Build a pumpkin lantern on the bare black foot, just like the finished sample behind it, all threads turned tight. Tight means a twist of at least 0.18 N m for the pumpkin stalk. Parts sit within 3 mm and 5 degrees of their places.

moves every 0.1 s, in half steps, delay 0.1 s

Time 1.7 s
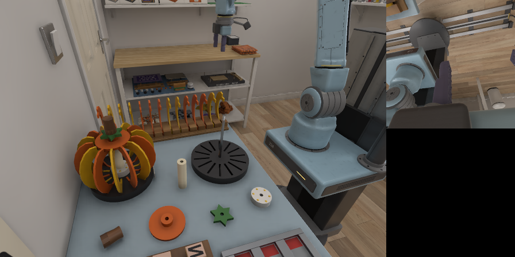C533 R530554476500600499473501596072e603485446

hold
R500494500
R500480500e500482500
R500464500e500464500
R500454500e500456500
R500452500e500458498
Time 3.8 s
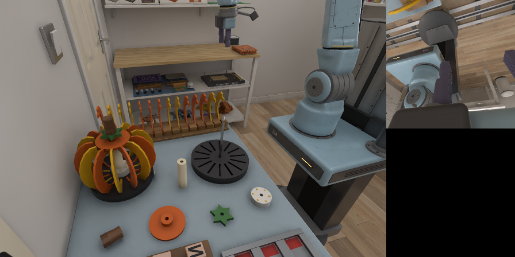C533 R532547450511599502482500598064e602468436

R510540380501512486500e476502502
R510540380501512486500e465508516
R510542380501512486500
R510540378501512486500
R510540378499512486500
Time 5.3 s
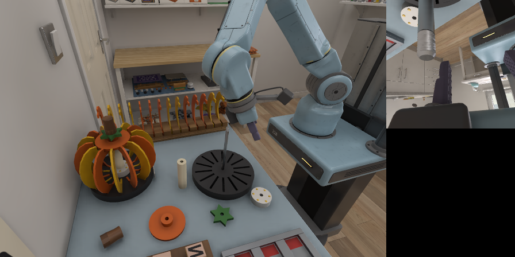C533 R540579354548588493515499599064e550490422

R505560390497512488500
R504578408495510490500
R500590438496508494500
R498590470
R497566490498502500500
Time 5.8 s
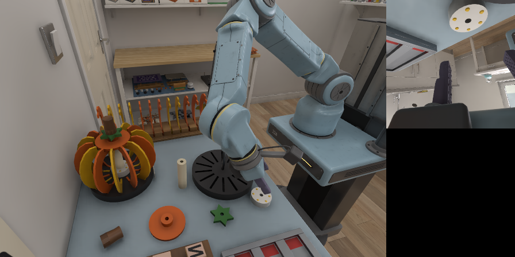C533 R542598330555583488523499597064e535509403

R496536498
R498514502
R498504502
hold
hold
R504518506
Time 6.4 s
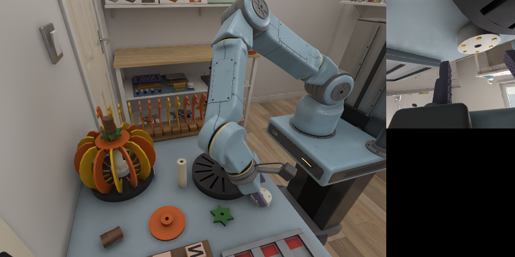C533 R542605330555583487524500597064e532515400

R507534513
R507534516e487518509
R503524514
R501514508
R502504502
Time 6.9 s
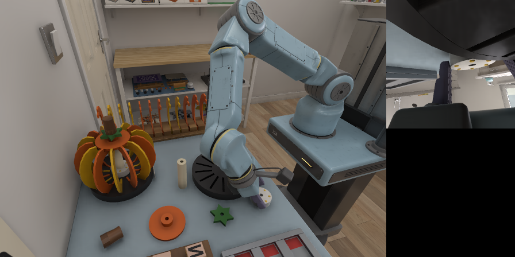C533 R543612333555582486524500597064e529518402

hold
R500498500500500500477
hold
hold
hold
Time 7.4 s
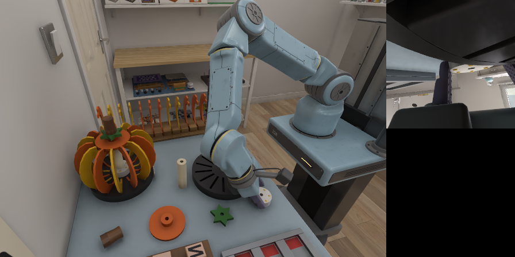C533 R543612333555582486524500597050e529518402

hold
hold
hold
R500500500500500500490
hold
hold
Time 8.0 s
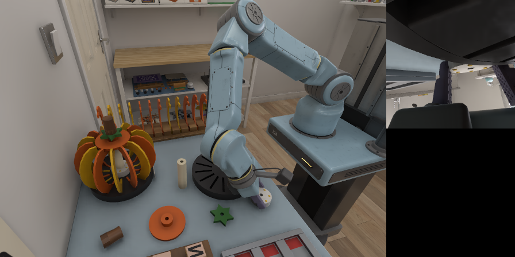C533 R543612333555582486524500597048e529518402

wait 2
R500490500
R498474502500498500500
R495450510500488500500
R491432519500472500500
R484424535500450500500
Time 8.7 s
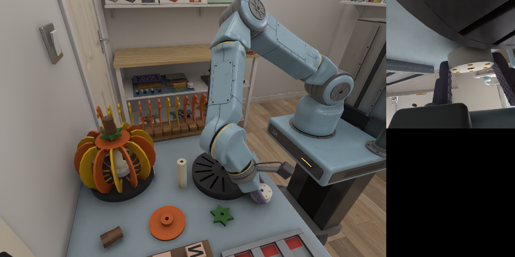C533 R543606334555583489520500598048e531515403

R475422550500430500500e516476503
R470422556502422500500e516478497
R468420556502418500500
R468420556502418500500
R464420558502420500500
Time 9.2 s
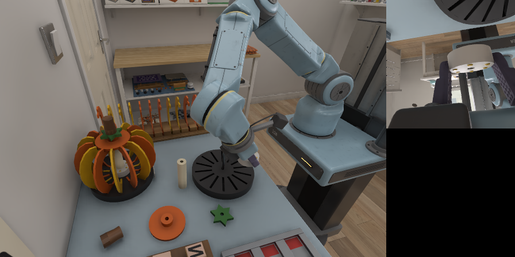C533 R536585346551583523459500591048e537507403

R471430548502430500500
R473442540502442500500
R478460529502460500500
R485476519502476502500e512486505
R491490509502488502500
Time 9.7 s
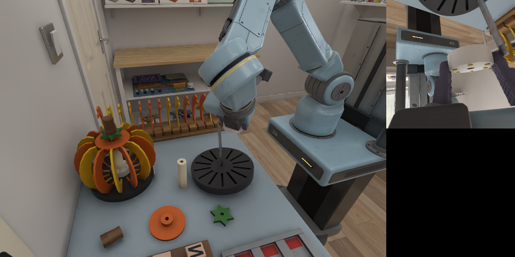C533 R529568358531582547415501553048e546496402

R494498506
hold
hold
hold
hold
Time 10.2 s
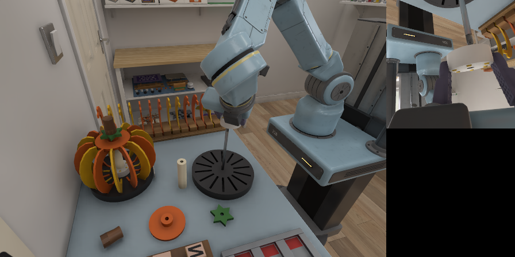C533 R528567359528582550413500549047e547495403

R488494497
R474488492
R459486487500498500500
R453490485
R467506490
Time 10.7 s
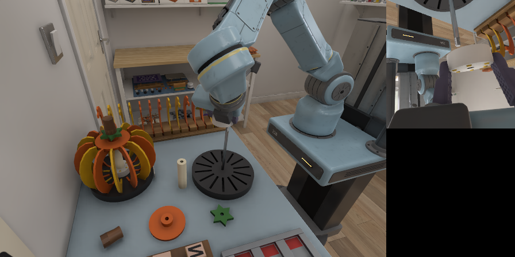C533 R521564357527582550412500548047e546497400

R484520495
R494516500
R498506500
hold
hold
R518502505
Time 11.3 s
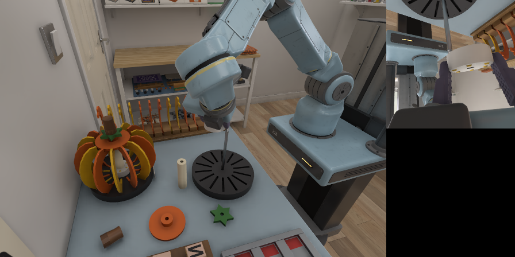C533 R518567356527582550412500548047e544500398

R535502510
R541504513
R533506512e505490520
R520504507
R508502503
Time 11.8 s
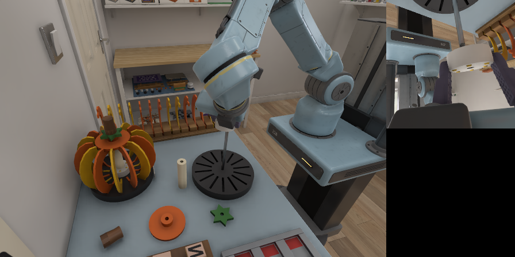C533 R526568359527582550412500548047e545497402

hold
hold
hold
R500504500
R498508500
R498510500
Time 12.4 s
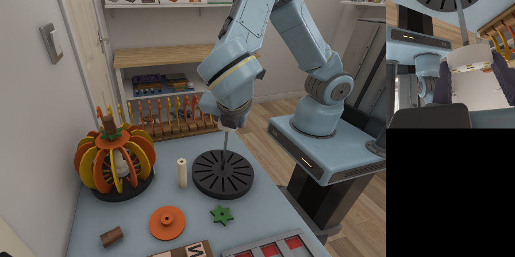C533 R527569359527582550412500548047e545497402

R500510500
R500510500
R500510500
R500512500
R500510500
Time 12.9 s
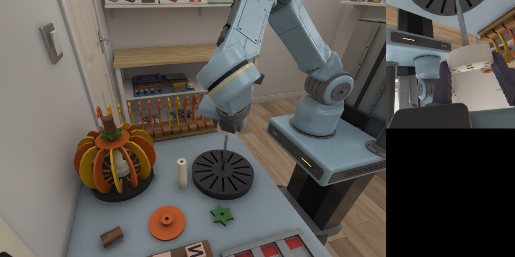C533 R526572359527582550412500548047e544498402

R500500500
hold
hold
hold
hold
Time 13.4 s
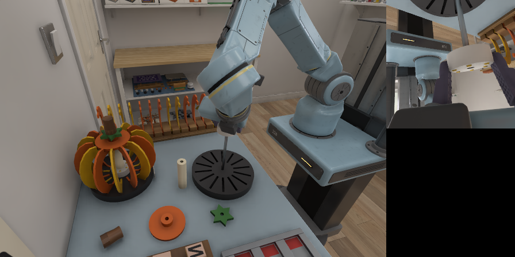C533 R526572359527582550412499548047e544498402

hold
hold
R500502500
R502502498
hold
hold
hold
R500502500
hold
R500502502
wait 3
R500516500
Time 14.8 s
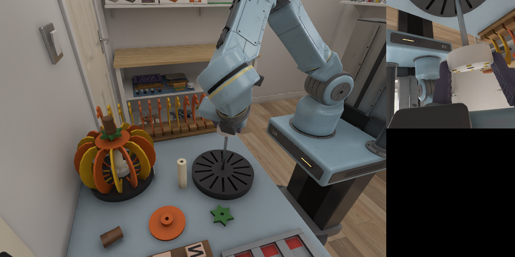C533 R526572359527582550412500548047e544498402

R500534500
R498556500
R500568500
R500574500e466542496
R498576500e464546496
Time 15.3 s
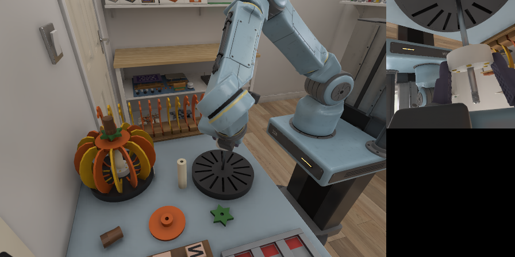C533 R527585359527582550412500548047e540504401

R498576500e468548492
R498572500e473544490
R498560500e478538493
R498544500
R498522500
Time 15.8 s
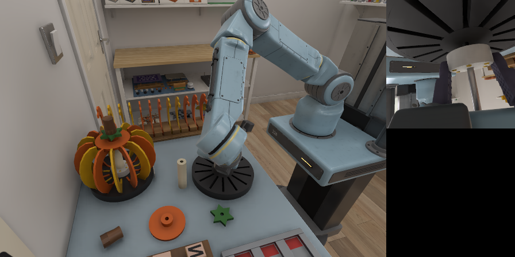C533 R527605359527582550412500548047e531517399

hold
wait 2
R498502500
R498506500
R498506500
R500500500
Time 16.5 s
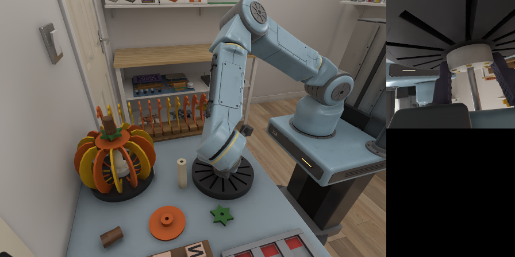C533 R527606359527582550412499548047e530518398

hold
hold
hold
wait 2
R498500500500500500515
hold
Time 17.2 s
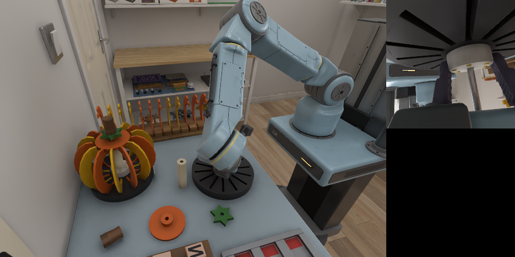C533 R527606359527582550412500548047e530518398

hold
hold
hold
hold
R504494498
R508488495
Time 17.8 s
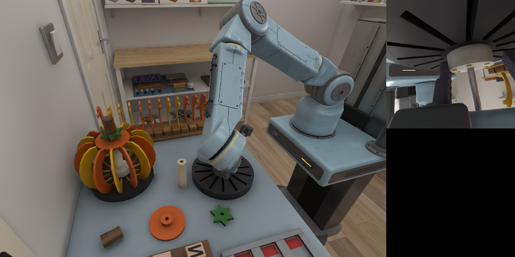C533 R527606359527582550412500548062e531517398

R506480494
R502468498
R500442500
R500418500
R500400500e537444514
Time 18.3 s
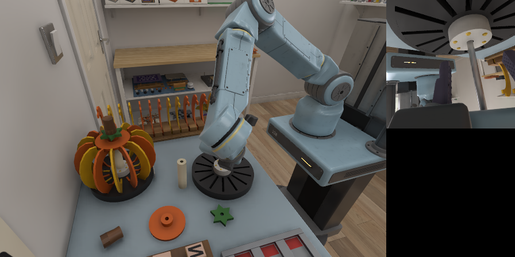C533 R528593358527583550412500548062e536509399

R502392502e541444515
R502392500e544446509
R498402498
R484432497496496502500
R466466492490492505474
